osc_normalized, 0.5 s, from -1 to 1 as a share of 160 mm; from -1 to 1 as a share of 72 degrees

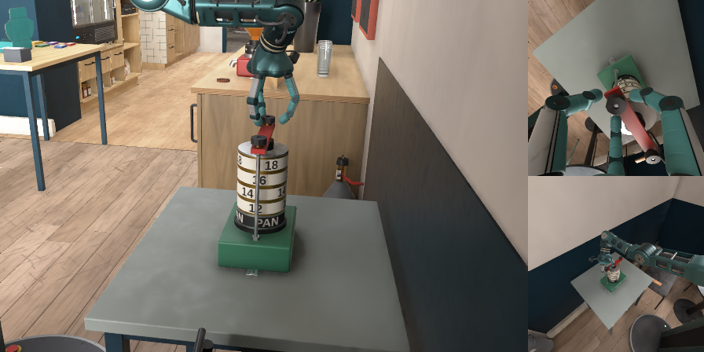R 629 -64 279, 0 0 -100, 26 -97 0, 47, tips 0 -32 152, 27 16 152, -28 16 153. Base. Camera 452 -1144 561, 15 92 -36, 99 -15 4

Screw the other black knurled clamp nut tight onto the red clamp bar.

[0.000, 0.000, 0.000, 0.000, 0.000, 0.000, 0.60, 0.000, 0.041, 0.000, -0.037, -0.020, 0.000, 0.040, -0.023, 0.000, 0.000, 0.000, 0.000]
